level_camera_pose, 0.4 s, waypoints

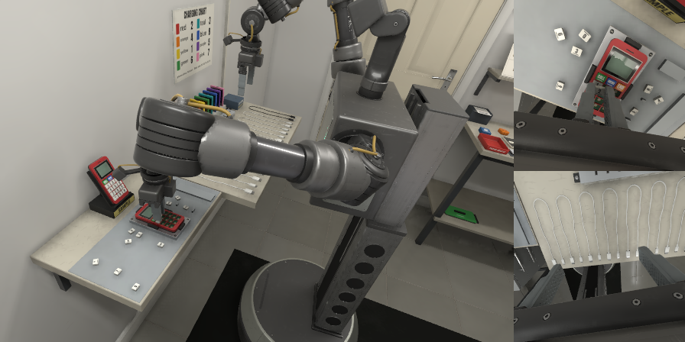R 11 368 992, 0 100 0, 23 0 97, 110. L -187 592 567, 0 100 0, 9 1 100, 14. Base. Camera 645, 8 59 80, 99 -14 0
R503592498500600500523500597110 L453648392500600500509501600014 B500500500

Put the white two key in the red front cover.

L454650395500600500533500595011
